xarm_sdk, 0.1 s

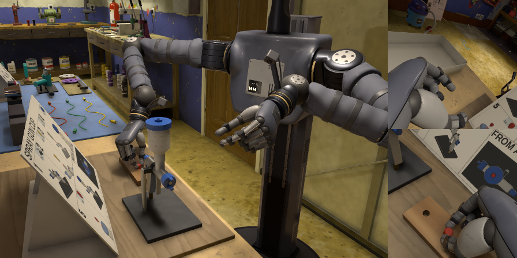R 461 -234 828, 1 30 -96, 100 -2 0, 3, tips 15 32 124, 16 56 126, 6 44 73, -10 40 65, -21 39 59. L 551 141 1043, 64 -64 -43, -71 -71 0, 23, tips 16 -20 125, 15 -74 126, 6 -43 74, -10 -40 66, -22 -39 59. Base. Camera 1115 513 1311, -73 -59 -35, -63 78 1
right.set_servo_cartesian([460.9, -234.4, 827.8, 180.0, -17.2, 88.6])
right.set_gripper_position(28)
right.move_thumb(14.9, 31.7, 124.4)
right.move_index(16.0, 56.2, 125.7)
right.move_middle(6.1, 43.6, 73.4)
right.move_ring(-9.7, 40.2, 65.2)
right.move_little(-21.3, 38.9, 59.0)
left.set_servo_cartesian([550.9, 141.2, 1042.8, 180.0, -64.8, -44.9])
left.set_gripper_position(204)
left.move_thumb(15.6, -20.4, 124.8)
left.move_index(15.2, -73.7, 125.6)
left.move_middle(6.5, -43.1, 74.2)
left.move_ring(-9.8, -40.2, 65.9)
left.move_little(-21.5, -38.9, 59.1)
base.move(0.0, 0.0, 0.0)

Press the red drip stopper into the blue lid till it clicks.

right.set_servo_cartesian([460.9, -234.4, 827.7, 180.0, -17.2, 88.6])
right.set_gripper_position(0)
right.move_thumb(15.9, 43.0, 120.7)
right.move_index(17.9, 44.7, 121.8)
right.move_middle(6.1, 43.6, 70.4)
right.move_ring(-9.7, 40.2, 62.2)
right.move_little(-20.3, 38.9, 56.0)
left.set_servo_cartesian([550.9, 141.4, 1042.8, 180.0, -64.8, -44.9])
left.set_gripper_position(205)
left.move_index(15.2, -73.6, 125.6)
left.move_middle(6.5, -43.2, 73.6)
left.move_ring(-9.8, -40.2, 65.1)
left.move_little(-21.3, -38.9, 59.1)
